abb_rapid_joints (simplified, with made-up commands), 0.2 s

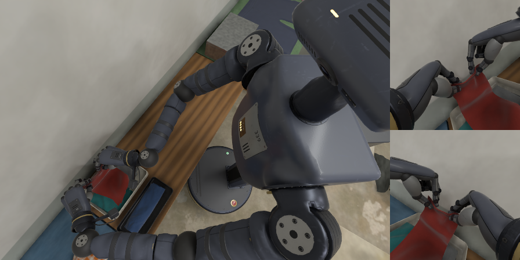R joints 40 11 -72 84 147 70 -77, 632 14 145, 63 13 -76, 76 -28 59, 0, tips 16 39 126, 25 50 125, 9 51 127, -10 43 56, -22 41 51. L joints 40 13 -20 53 93 -57 -72, 673 75 145, 19 -57 -80, -47 66 -58, 0, tips 16 -36 125, 24 -49 125, 8 -49 126, -10 -43 56, -22 -42 51. Torso joints 799. Base. Camera 306 160 876, -8 -37 -92, -100 5 7
T_ROB_R: MoveAbsJ [40.1,11.3,-72.4,83.9,146.5,69.7,-77.3], v10, fine, tool0;
T_ROB_R: g_MoveTo 0.0;
T_ROB_R: Set_thumb [15.7,39.0,125.7];
T_ROB_R: Set_index [25.3,49.9,125.1];
T_ROB_R: Set_middle [8.6,50.6,127.3];
T_ROB_R: Set_ring [-9.6,42.7,56.0];
T_ROB_R: Set_little [-21.7,41.4,51.1];
T_ROB_L: MoveAbsJ [39.7,13.3,-20.1,53.1,93.3,-56.6,-71.6], v10, fine, tool0;
T_ROB_L: g_MoveTo 0.0;
T_ROB_L: Set_thumb [15.9,-36.5,125.5];
T_ROB_L: Set_index [23.9,-49.3,125.4];
T_ROB_L: Set_middle [8.3,-49.2,126.1];
T_ROB_L: Set_ring [-10.0,-43.1,56.0];
T_ROB_L: Set_little [-21.7,-41.5,51.3];
Set_torso [798.6];
Set_base [0.0,0.0,0.0];

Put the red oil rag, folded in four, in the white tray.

T_ROB_R: MoveAbsJ [39.1,10.5,-72.8,84.0,145.8,70.6,-77.0], v80, fine, tool0;
T_ROB_R: Set_thumb [17.5,65.4,115.0];
T_ROB_R: Set_index [20.8,40.0,120.7];
T_ROB_R: Set_middle [4.4,36.4,119.3];
T_ROB_R: Set_ring [-10.1,42.3,56.1];
T_ROB_R: Set_little [-21.1,40.7,51.8];
T_ROB_L: MoveAbsJ [37.7,14.5,-19.9,55.3,93.2,-56.8,-71.4], v100, fine, tool0;
T_ROB_L: Set_thumb [17.4,-63.1,114.6];
T_ROB_L: Set_index [20.2,-37.1,120.2];
T_ROB_L: Set_middle [4.9,-38.4,119.6];
T_ROB_L: Set_ring [-9.9,-42.7,55.9];
T_ROB_L: Set_little [-21.4,-41.5,51.3];
Set_base [0.2,0.0,0.0];
